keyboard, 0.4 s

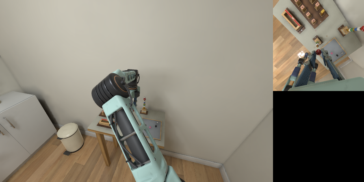R -26 532 617, 0 100 0, 64 0 76, 24. Base. Camera 754, 0 52 85, 100 0 0

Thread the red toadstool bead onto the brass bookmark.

> a12 f3 w10 x2
